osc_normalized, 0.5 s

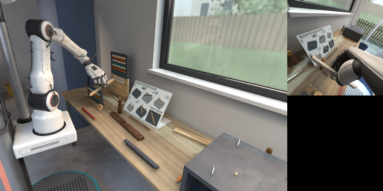R 478 269 1026, 26 17 -95, 36 -93 -6, 7, tips 22 52 176, 33 81 177, 9 81 177, -15 61 79, -31 60 72. Base. Camera 71 -948 1461, 52 77 -38, 84 -54 5

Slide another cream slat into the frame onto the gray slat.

[-0.004, 0.349, 0.118, -0.132, -0.083, 0.562, 1.00, 0.000, 0.000, 0.000, 0.000, 0.000, 0.000, 0.000, 0.000, 0.000, 0.000, 0.000, 0.000, 0.000, 0.000, 0.000, 0.000, 0.000, 0.000]
